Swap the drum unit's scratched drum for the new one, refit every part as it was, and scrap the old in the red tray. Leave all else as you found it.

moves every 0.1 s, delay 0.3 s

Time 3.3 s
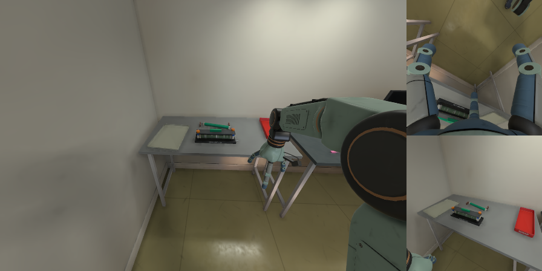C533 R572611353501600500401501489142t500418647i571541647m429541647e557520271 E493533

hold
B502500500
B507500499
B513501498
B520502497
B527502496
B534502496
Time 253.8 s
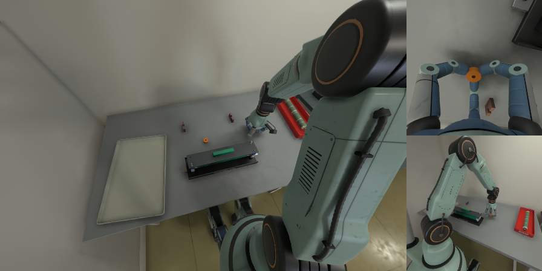C556 R567641352500600500400500504021t500481632i515509632m484509632e555517293 E486556

R486468468500460500500
R485473465500461500500
R485478465500463500500
R486484467499466500500
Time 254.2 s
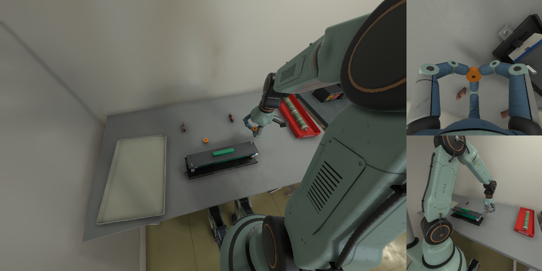C556 R563627344500600500410500456021t500481632i515509632m484509632e552510280 E486556

R488494475499474500500t500504498i494496496
R492501483499482500500
R497503492499491500500
hold
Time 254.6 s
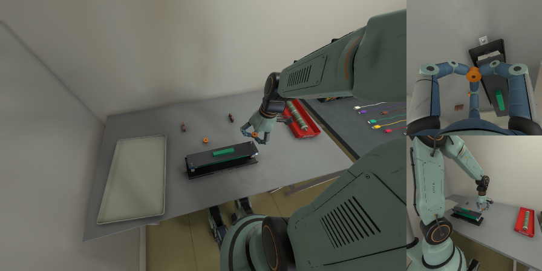C556 R557619329500600501446501416021t500481632i515509632m484509632e550503261 E486556

hold
hold
R500501500500500501500
R501503499
R501506499500500500500
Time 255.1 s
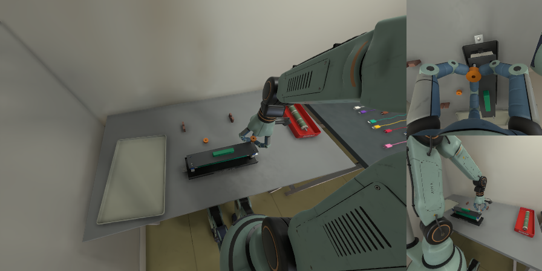C556 R555619326500600500456500410021t500481632i516509631m484509632e549503258 E486556

R500508499
R499505500
hold
Ri495496498m504496498
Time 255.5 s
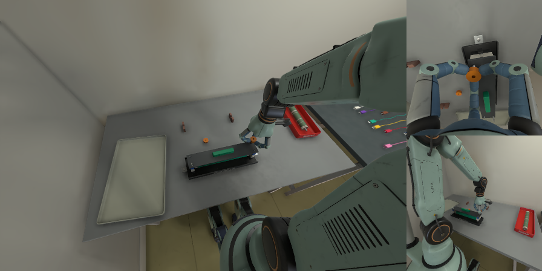C556 R556621326500600500456500410021t500481632i516509631m484509632e549503259 E486556

hold
R500501500500501500500t500506497i493495496m507494495
R500505501500508500500t500511493i486492490m514491490
R500508502500517500500t500514491i484490487m516490487
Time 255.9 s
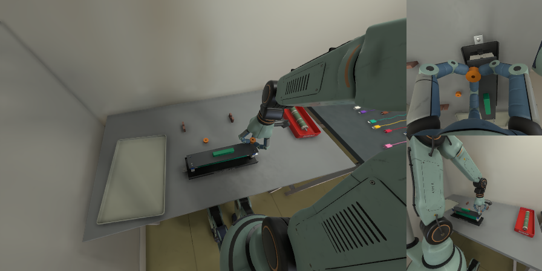C556 R555622326500600500456500410021t500480632i515509631m484509632e550503259 E486556

R500506501500532500500m516490488
R500502501500546500500t500512493i485490489
R501500501500552500500
R501500501500552500500
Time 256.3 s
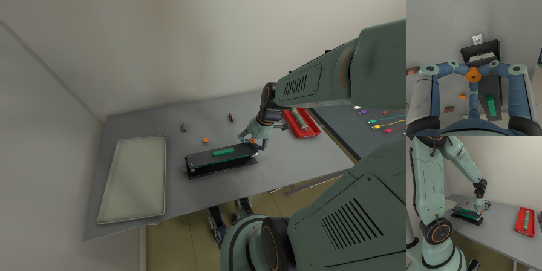C556 R555624326500600500445500417020t500481631i515509631m485509631e550503261 E486556

R501500501500553500500
R501501501499553501500
R501501501499553501500m514488489
R501500501500554500500
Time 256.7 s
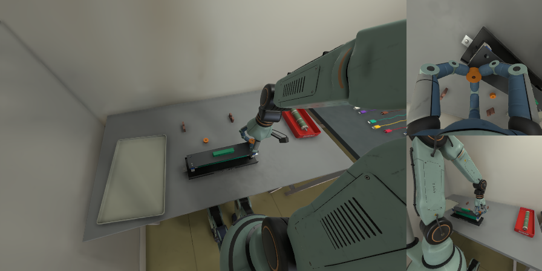C556 R555625326500600500403500475019t500482631i515509631m485509631e550503261 E486556

R501500500500553500500
R501501500500553500500
R501501500500553501500
R501500500500553501500
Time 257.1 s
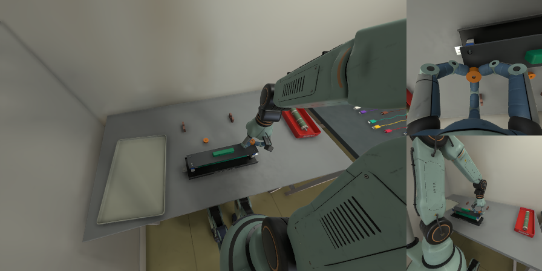C556 R555625326500600500414500552019t500482631i515509631m485509631e550504261 E486556

R501501500499553500500
R501501500499553500500
R501501500500552500500t500511494i486490490m513489490
R501501500500553500500
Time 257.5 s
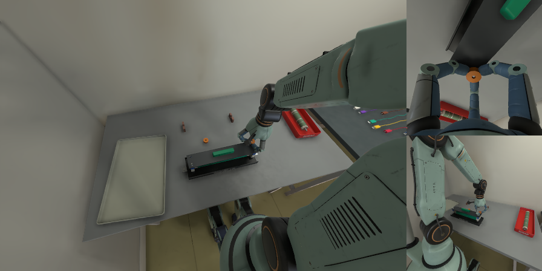C556 R555625326500600500477500597019t500482631i515509631m485509631e550504261 E486556

R500501499500554500500
R500501499500553500500
R500501500500554500500
R500501500500552500500
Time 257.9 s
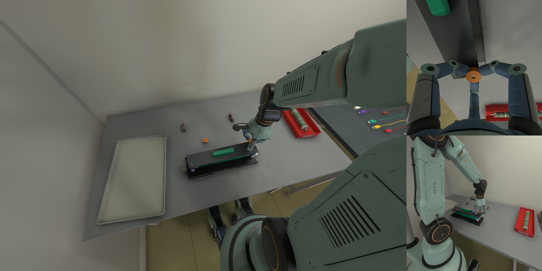C556 R555625326500600500554500584019t500482631i515508631m485509631e550504262 E486556

R500501500500553500500
R499501500500554500500
R499501500500554500500
R499501500500553500500
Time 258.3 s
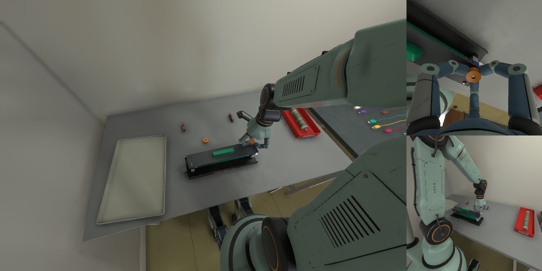C556 R555625326500600500598500521019t500482631i515508631m485509631e550504262 E486556

R499501501500554500500
R499501501500554500500
R500501501499553500500
R500501501499549500500
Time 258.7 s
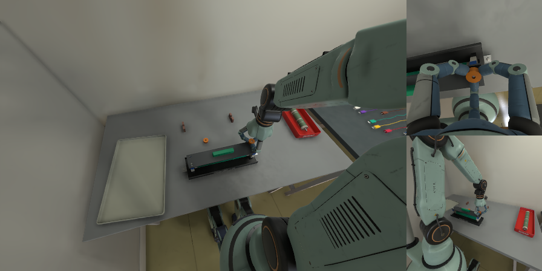C556 R555625326500600500583500444019t500482631i515508631m485509631e550504262 E486556

R500501501500532500500
hold
Rm512488490
hold
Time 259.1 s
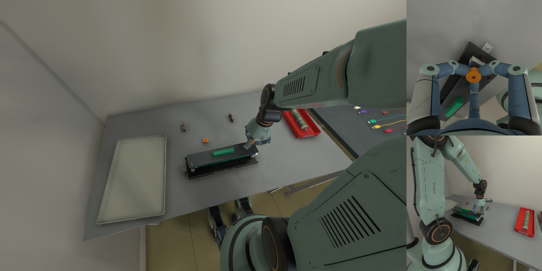C556 R555625326500600500520500402019t500482631i515508631m485509631e550504262 E486556

Rt500508495i489492493m510491493
Rt500503499i496497498m504497498
Rt500499500i501500500m500501500
R500501502500498500500t500497500i503501500m498502500
